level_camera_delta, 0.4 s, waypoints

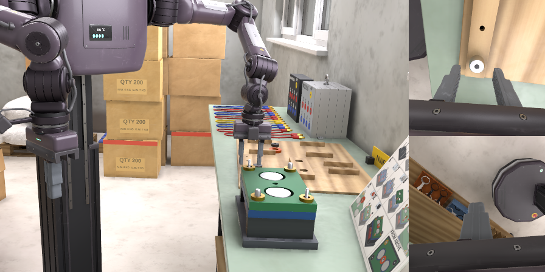R -275 324 777, 0 100 0, -73 0 68, 0. L 155 411 1279, 0 100 0, 100 0 0, 44. Base. Camera 491, 1 26 97, 100 -3 0

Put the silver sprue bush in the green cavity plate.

R500500500500500500501 L500536500500500500500 B500500500
